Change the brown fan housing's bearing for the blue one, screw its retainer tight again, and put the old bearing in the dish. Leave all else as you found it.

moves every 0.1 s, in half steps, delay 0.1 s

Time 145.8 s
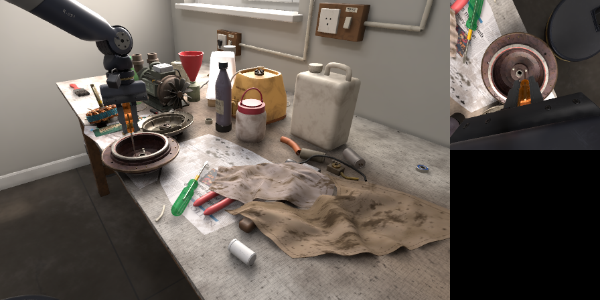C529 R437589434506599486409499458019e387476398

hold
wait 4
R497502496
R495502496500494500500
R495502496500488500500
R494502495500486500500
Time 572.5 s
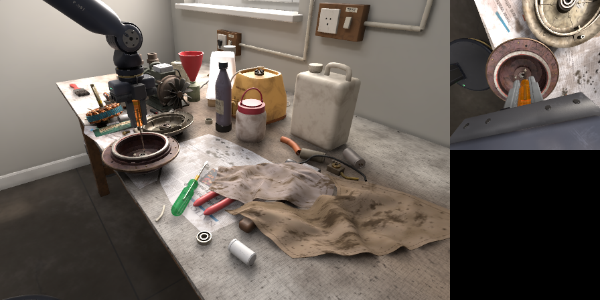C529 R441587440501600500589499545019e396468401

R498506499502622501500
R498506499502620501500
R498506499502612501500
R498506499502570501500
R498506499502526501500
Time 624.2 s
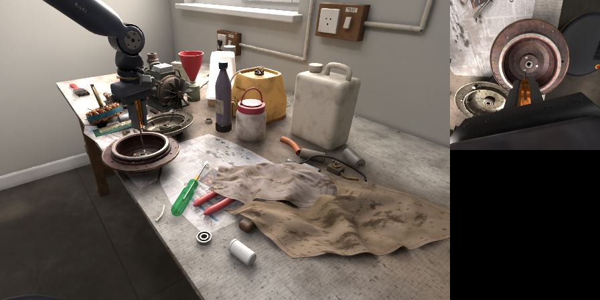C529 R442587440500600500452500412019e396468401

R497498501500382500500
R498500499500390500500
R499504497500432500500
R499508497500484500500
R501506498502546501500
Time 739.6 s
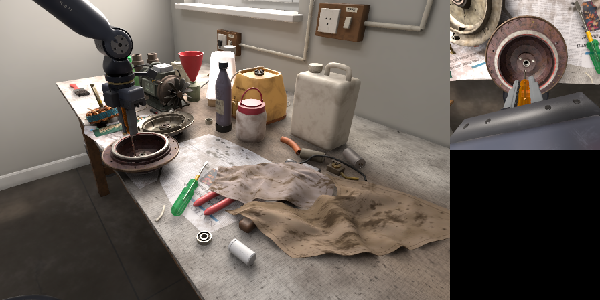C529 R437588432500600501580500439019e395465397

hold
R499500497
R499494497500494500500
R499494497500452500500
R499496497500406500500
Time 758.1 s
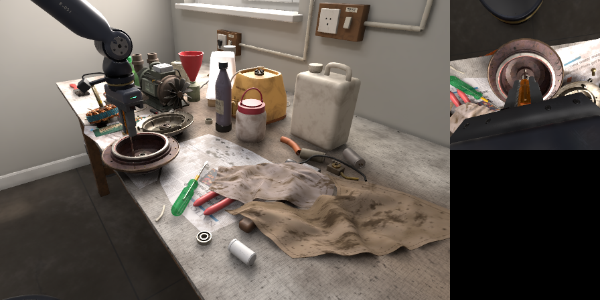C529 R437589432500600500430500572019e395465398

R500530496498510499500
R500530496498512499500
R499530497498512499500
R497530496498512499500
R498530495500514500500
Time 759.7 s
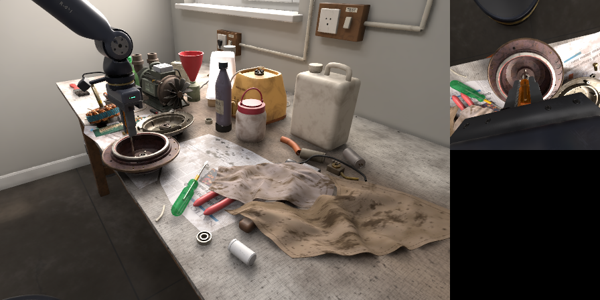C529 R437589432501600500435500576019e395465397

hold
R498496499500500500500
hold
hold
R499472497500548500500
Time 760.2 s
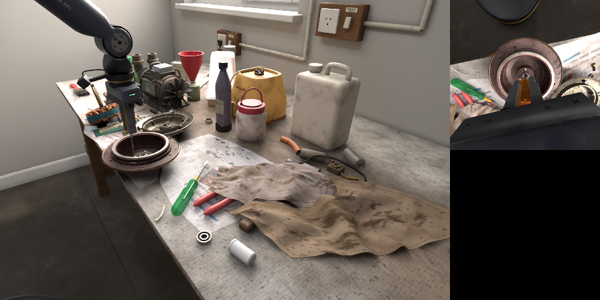C529 R437587432501600500435500576019e394464397

R499444497500598500500
R498430499502614501500
R498434499502616501500
R498458499500616500500
R498486499500616500500
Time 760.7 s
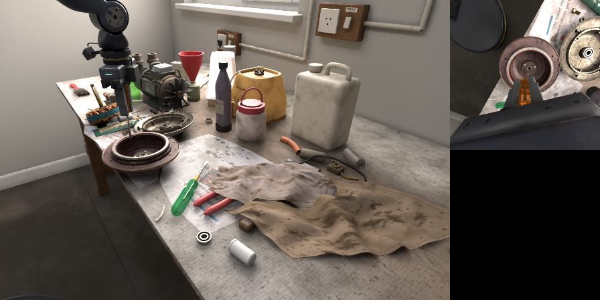C529 R437573432500600500520500598019e389457393

R500500500500616500500
R500500500500616500500
R498500499502616501500
R498498499503608499500
R499498497501566498500
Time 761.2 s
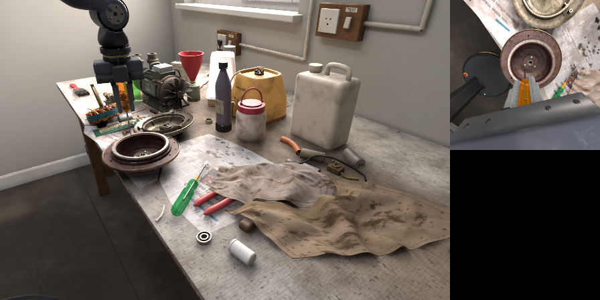C529 R437573432500600500596500527019e389457393

R499498497500522500500
hold
R501500498500500500500
R499500497501502498500
R505500489506512496500
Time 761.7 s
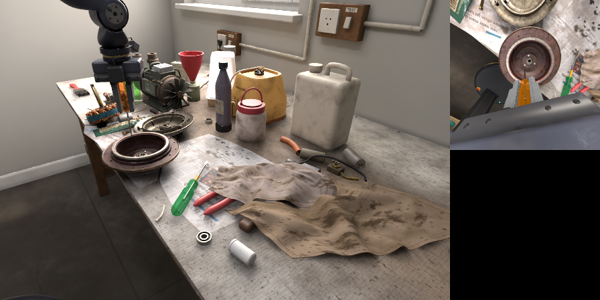C529 R437573432501600500600499508019e389456392

R513500477514524493500
R521502466522534491500
R524504458526544488500
R527504453528548487500
R529506452529550485500
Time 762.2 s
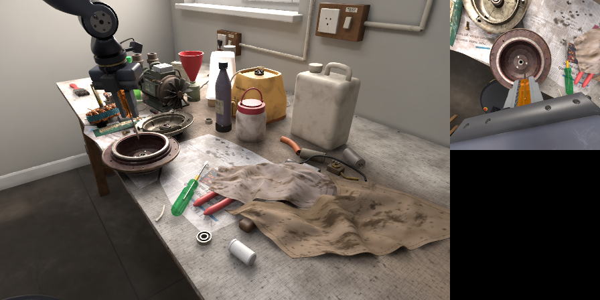C529 R442574424511598516597493477019e389453386

R529504452529552485500
R529502454528550487500
R527502457526542488500
R522504464520534490500
R515504474515524492500
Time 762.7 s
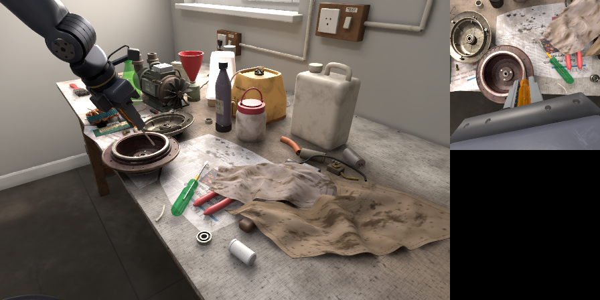C529 R450575412535588532575494434019e391451376

R510502483512516494500
R508504488509512495500
R507504490507510494500
R505504489507508494500
R505504489508506493500
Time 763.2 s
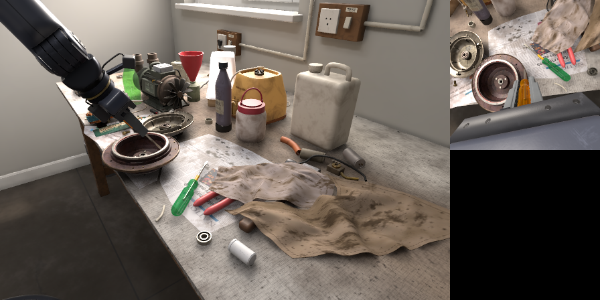C529 R453577408543584534566497425019e393452374

R506508492511506492500
R508512488513508491500
R515520483517510484500
R522526477523512475500
R523538475527508466500
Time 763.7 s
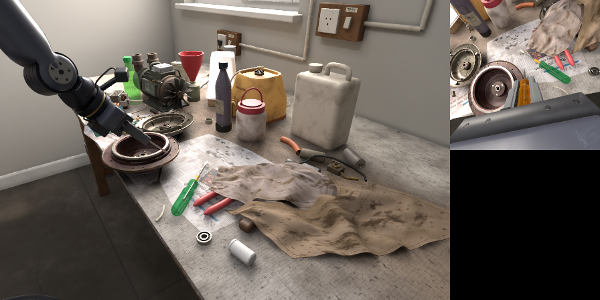C529 R456582404556571542560500420019e402458373

R525546476528504460500
R522556477529502456500
R518558480533502454500
R509562482532500455500
R500562487528498460500
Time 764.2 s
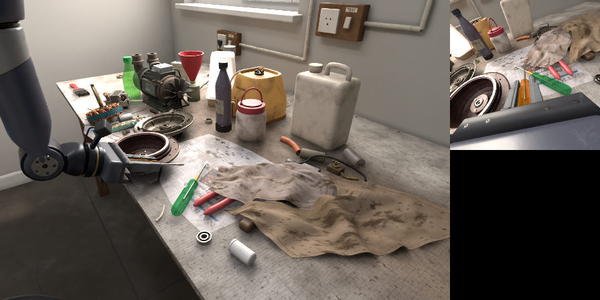C529 R461595399577535554557500418019e423486370

R494558490525500465500
R490554493523500471500
R491544496515500478500
R493536497510500485500
R496524498506500492500
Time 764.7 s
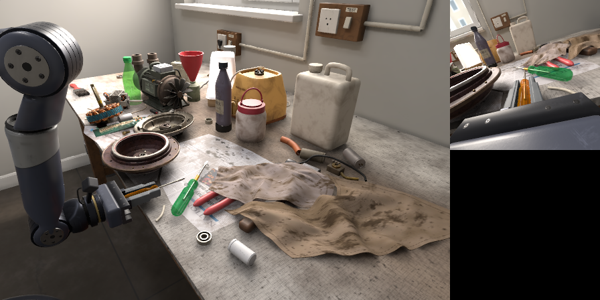C529 R460611397582501558558499418019e432528365

R498516499504500497517
hold
hold
hold
hold
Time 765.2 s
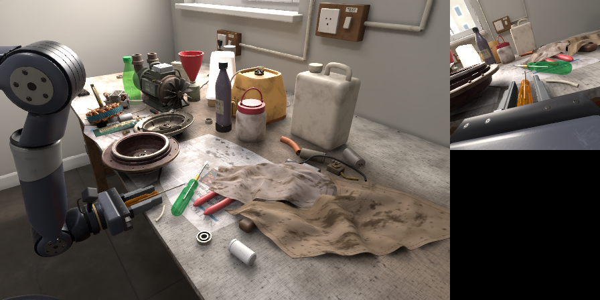C529 R460613397582499558558500418036e432531365

hold
R493478497496500503507
R486458493494498508509
R486454493481500526500
R486460491467500546500
R485464490461500554500
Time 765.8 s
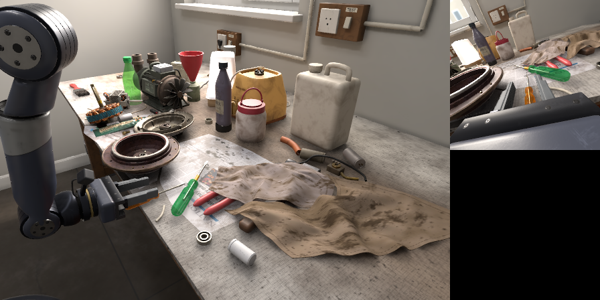C529 R458605395580517557558500418045e432518364

R482470487460500556500
R484476488464500554500
R485482490465500550504
R487488494465500550500
R491492496467500546500
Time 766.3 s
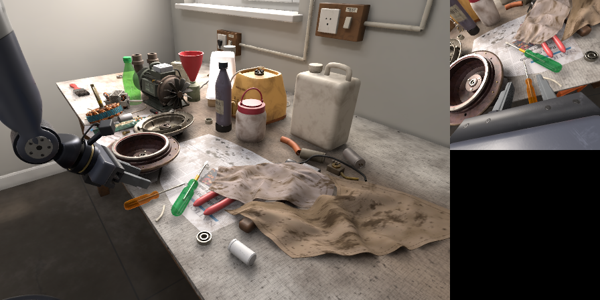C529 R453599393554574539558500419049e414471368

R495498496474500536500
R499500497481500526500
R499502497487500518500
R499500497490500513503
R499500497493500510500
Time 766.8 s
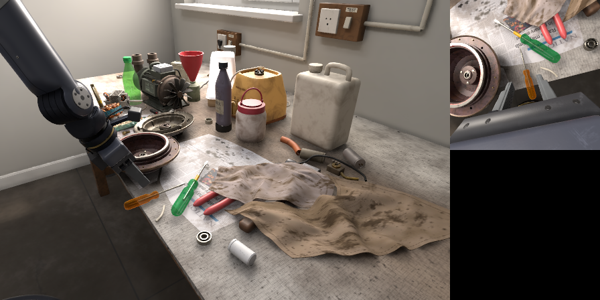C529 R453598392535590525559500419052e408465371

R499500497495502506495
R498502499497502507500
R498500499497500507500
R498500499494500508500
R500500500493500510500
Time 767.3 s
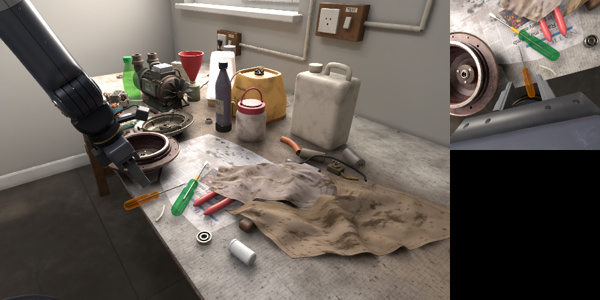C529 R453599392530593521558500419047e408464372

R498502499492500512500
R496502498489500515500
R496500498484500524500
R497500496479500530500
R498500495477500529500
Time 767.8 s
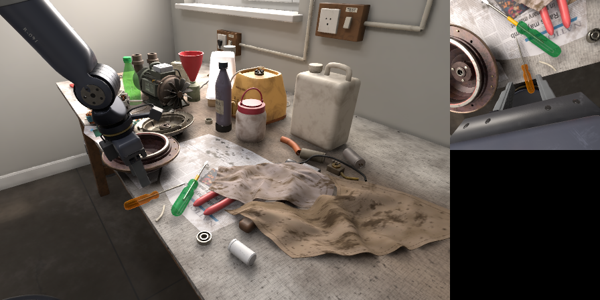C529 R453599392511599509558501419047e409466375

R499498497483500523500
R499498497490500511500
R498498499
hold
hold
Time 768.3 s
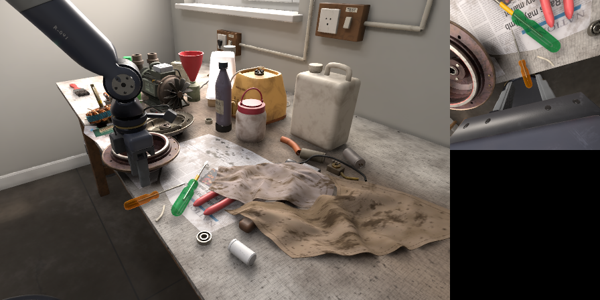C529 R453599392501600500558499419047e410468377

hold
R497518496500502500497
R497538496502504501495
R499540497502502501505
R499534497500502500500
R496526498
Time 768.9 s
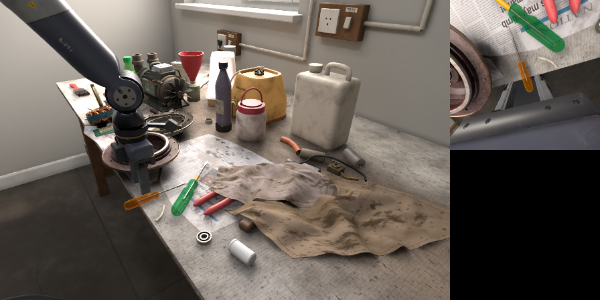C529 R453606391500600500557500418042e414474378

R496522498
R498520499
R500518500
R498514499
R498514499
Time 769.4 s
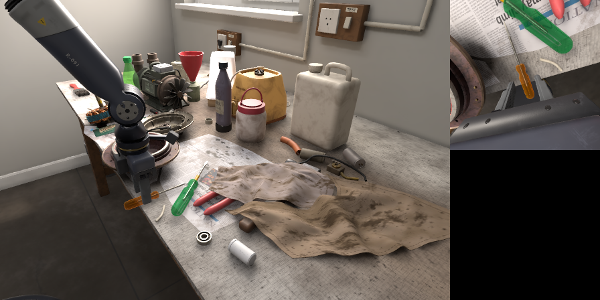C529 R452612391500600500556500417042e416478379

R498514499
R500510500
R498506499
hold
hold
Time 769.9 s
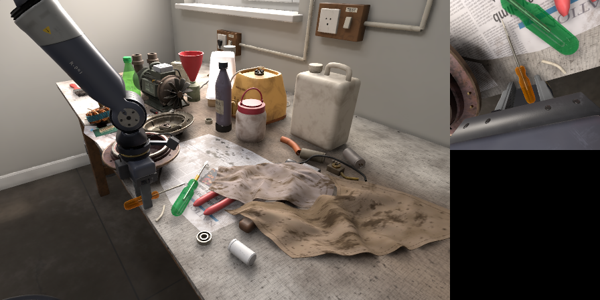C529 R452615391500600500556500417042e417480380

R499498497500500500460
R499498497500500500460
R500498500500500500460
R500498500500500500467
hold
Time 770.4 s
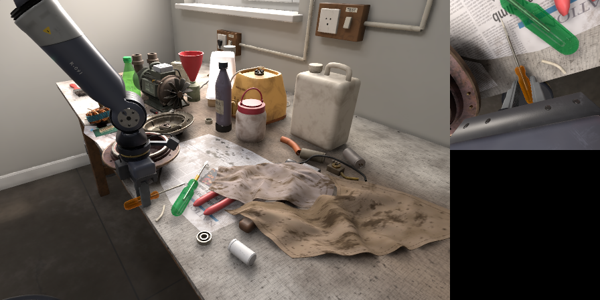C529 R452615391500600500556500417020e417480379

hold
R498500499
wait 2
R498482499
R498462499
R501440503500496500500
R507430512500490500500
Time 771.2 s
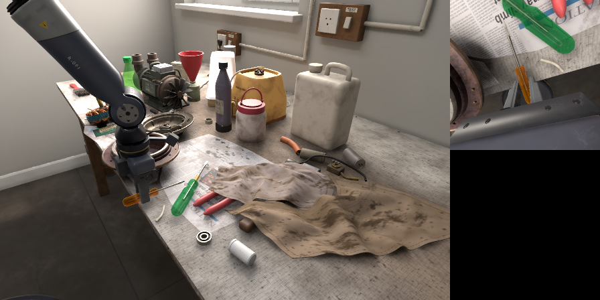C529 R452610391500600500557500418019e414475379

R527446531500470500500
R549472550500450500500
R560490560500442500500
R558500559500444500500
R548516549500452500500
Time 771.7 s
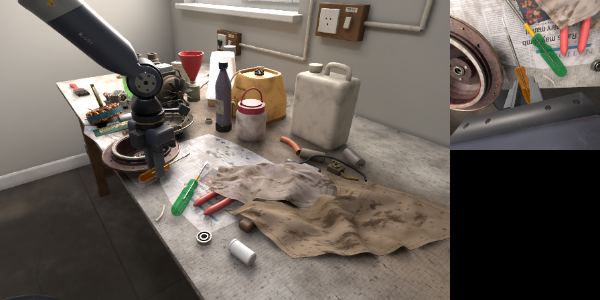C529 R463600403500600500583500445019e414478384

R535532534503464499500
R516540517503482499500
R503540504
R500532500
R501526498
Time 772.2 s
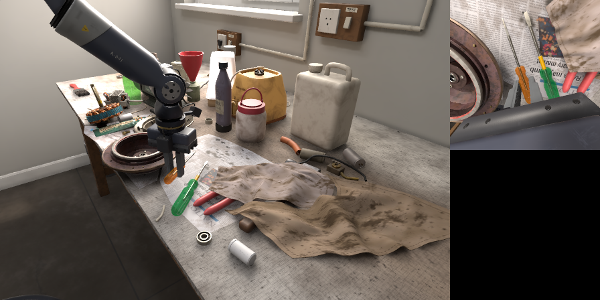C529 R470610409500600500593500464019e418488387

R499520497
R498514499
R500510500
R498512499500500500514
R499508497500500500513
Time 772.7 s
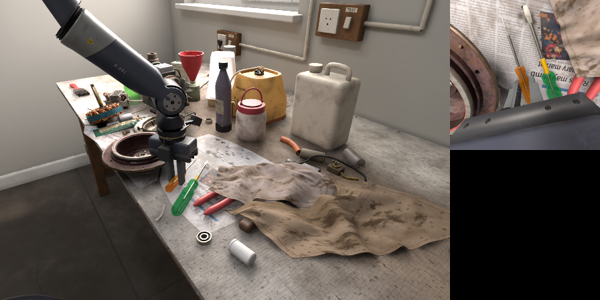C529 R470614410500600500593500464019e420491388

hold
hold
hold
hold
R498472499
R498442499
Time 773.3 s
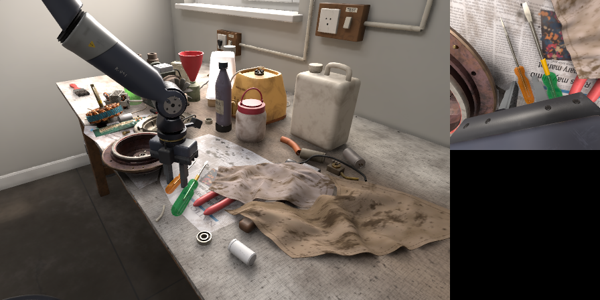C529 R470615409500600500593500464032e419490387

R498416499500500500505
R501404494
R510412469500510500500
R523434442500522500504
R532466418500530500500
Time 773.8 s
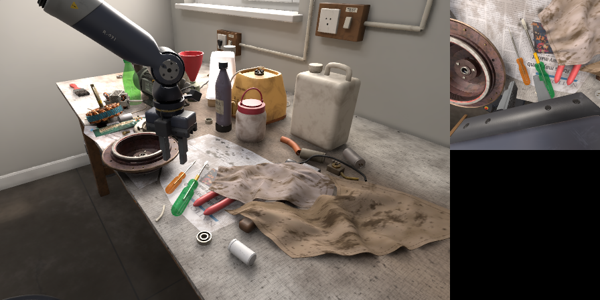C529 R471594407500600500592500461037e414477383

R540490402500536500504
R543502394500538500500
R543502394500540500505
R541500395498540499500
R538504401498536499500
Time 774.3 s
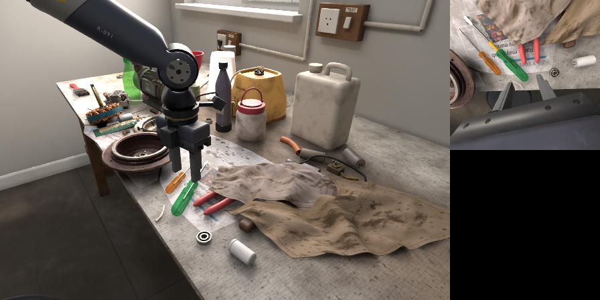C529 R482591381500600501574501433050e418477368

R533524416500530500500
R527544438500524500500
R514550465498514499500
R504542486498506499505
R498524499
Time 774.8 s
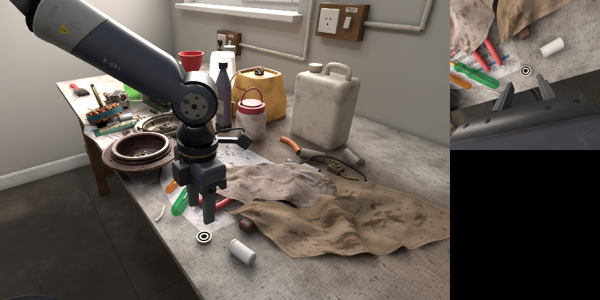C529 R490600361500600500554500416050e425488358

hold
R497498501501500498497
R500496500
hold
hold
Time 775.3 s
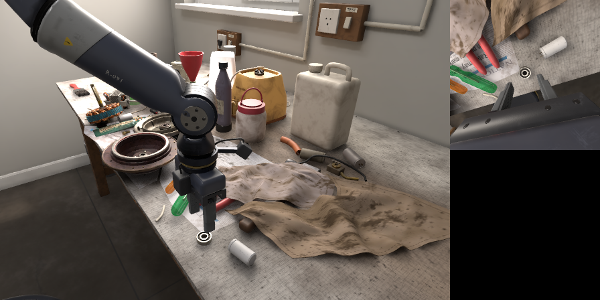C529 R490602361500600500554500416052e426489358

hold
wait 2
R498518499500498500497
R500536500500498500496
R500544500
R499540502500500500496
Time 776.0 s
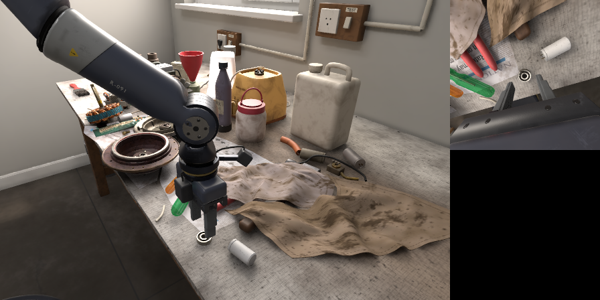C529 R491607361500600500555500416048e427492358

R499530502
R500518500
R498512499
R498508499
R500504500
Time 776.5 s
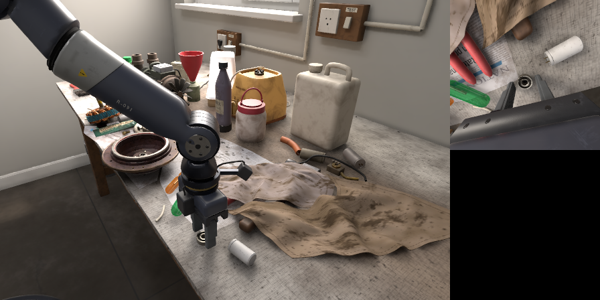C529 R491614361500600500555500416044e429498358

hold
hold
R498498499500500500496
hold
R498498499500500500496
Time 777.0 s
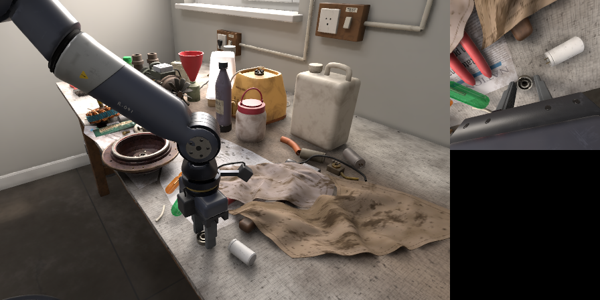C529 R491615361500600500555500416040e429498358

hold
R497498501500500500496
hold
R498498499500500500496
hold
